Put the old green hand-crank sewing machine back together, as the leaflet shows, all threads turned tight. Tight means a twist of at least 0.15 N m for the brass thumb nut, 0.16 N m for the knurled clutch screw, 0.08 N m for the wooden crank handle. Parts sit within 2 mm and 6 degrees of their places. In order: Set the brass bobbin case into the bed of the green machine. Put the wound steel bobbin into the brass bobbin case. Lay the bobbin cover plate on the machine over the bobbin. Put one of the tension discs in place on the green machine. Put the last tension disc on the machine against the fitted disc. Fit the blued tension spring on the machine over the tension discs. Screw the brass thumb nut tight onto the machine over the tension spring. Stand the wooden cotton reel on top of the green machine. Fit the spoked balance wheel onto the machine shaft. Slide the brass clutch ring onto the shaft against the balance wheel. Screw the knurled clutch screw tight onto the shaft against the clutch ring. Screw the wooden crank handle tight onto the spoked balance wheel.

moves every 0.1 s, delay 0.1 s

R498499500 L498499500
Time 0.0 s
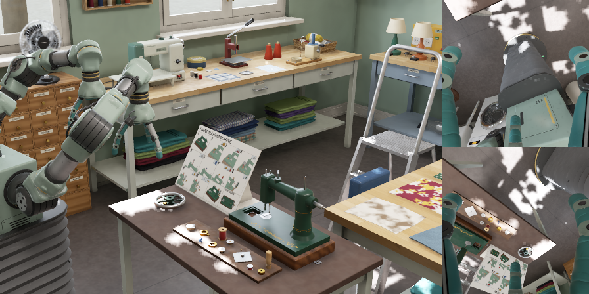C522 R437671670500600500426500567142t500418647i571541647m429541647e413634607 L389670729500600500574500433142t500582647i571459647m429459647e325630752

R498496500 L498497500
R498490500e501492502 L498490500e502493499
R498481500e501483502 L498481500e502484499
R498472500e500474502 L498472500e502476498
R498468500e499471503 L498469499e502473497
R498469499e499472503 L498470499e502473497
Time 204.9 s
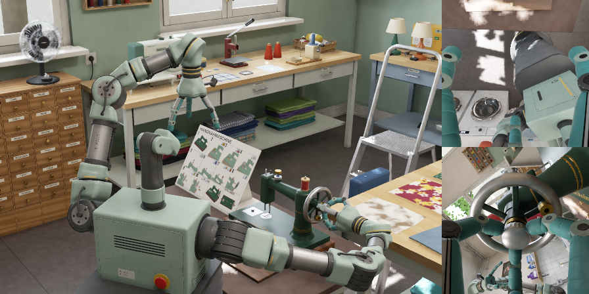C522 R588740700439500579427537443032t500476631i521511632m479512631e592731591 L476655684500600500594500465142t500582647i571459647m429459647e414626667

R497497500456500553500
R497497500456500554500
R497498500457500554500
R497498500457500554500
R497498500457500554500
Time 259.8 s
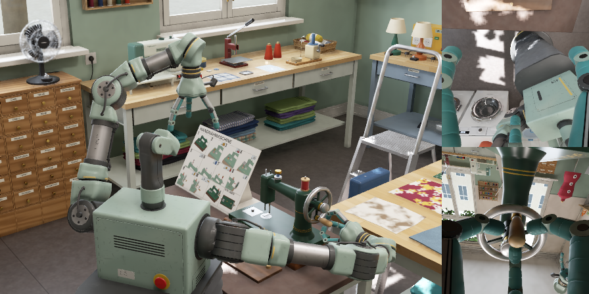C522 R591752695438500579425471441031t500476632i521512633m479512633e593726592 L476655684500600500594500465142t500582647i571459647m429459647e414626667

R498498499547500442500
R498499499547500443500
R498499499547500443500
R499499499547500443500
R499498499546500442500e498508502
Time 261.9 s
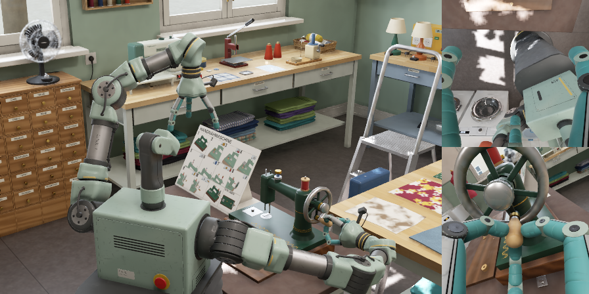C522 R591752695438500579543583534018t500482633i514508633m485509633e591735590 L476655684500600500594500465142t500582647i571459647m429459647e415626667

R498498499498500502500t500503497i495497496m506496495
R498498499486500517500m505497496
R498498499472500535500t500504498m506496497
R499497499461500548500e502490503
R499498499458500552500i495497498
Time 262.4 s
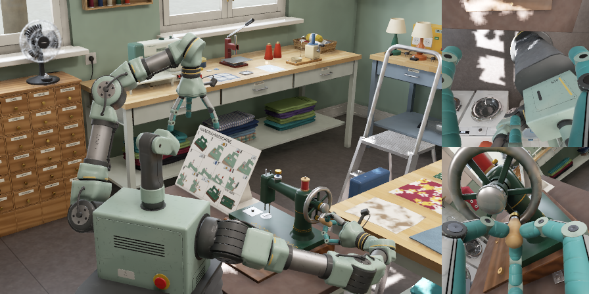C522 R591752695438500579520597516016t500483632i513507632m486509632e591734591 L476655684500600500594500465142t500582647i571459647m429459647e414626667

R499497499457500553500t500504498i494497497m506495496
R499498499457500553500t500505497i493496496m507495495
R499497499456500553500m507494495
R499497499456500553500
R498497499457500553500e502490505
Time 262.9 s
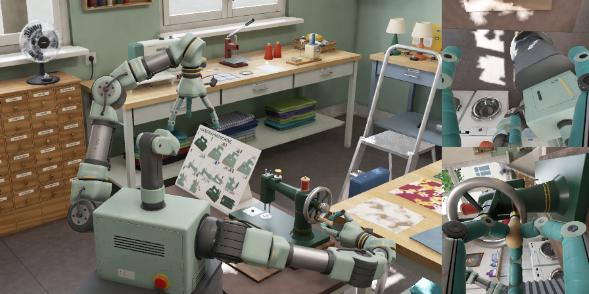C522 R591752695438500579445571457016t500483632i513507632m486509632e592730591 L476655684500600500594500465142t500582647i571459647m429459647e414626667

R498498499457500554500
R499498499457500554500
R499498499456500553500
R499498499456500553500
R499498499456500553500
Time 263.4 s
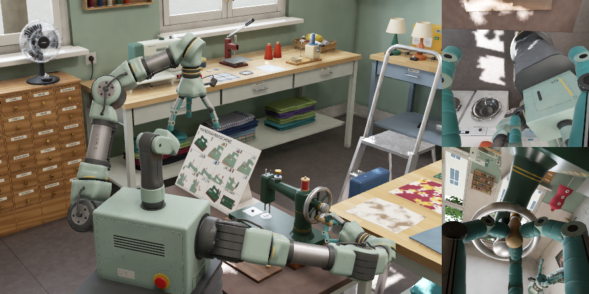C522 R591752695438500579424475440015t500483632i513507632m487508632e593726592 L476655684500600500594500465142t500582647i571459647m429459647e414626667

R499498499457500553500
R499498499457500553500
R499498499457500554500e501491507
R499499499456500554500
R499499499456500553500
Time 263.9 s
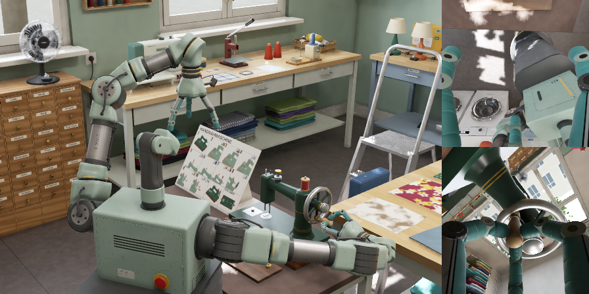C522 R591751695438500579479404483015t500483632i513507632m486508632e594723593 L476655684500600500594500465142t500582647i571459647m429459647e414626667

R499499499457500553500
R498499499457500553500
R498499499457500554500
R499499499456500554500
R499499499456500554500
